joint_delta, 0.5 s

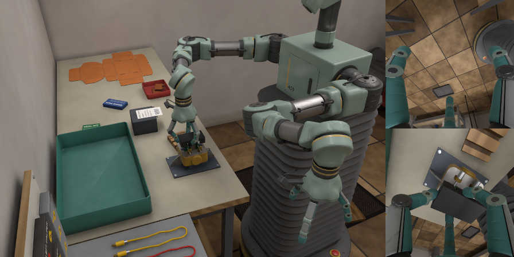R joints 92 31 -92 97 -122 106 40, 524 -120 133, 0 2 -100, -99 13 1, 53, tips 0 -32 146, 31 17 146, -32 18 146. L joints 88 -9 69 105 32 142 119, 426 459 217, 0 0 -100, 0 -100 0, 142, tips 0 82 147, 71 -41 147, -71 -41 147. Torso joints 341. Base. Camera 942 894 903, -34 -76 -55, -90 43 -4

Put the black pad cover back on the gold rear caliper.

R493501498502496494502485t500513496i479492492m521491492 B500500500
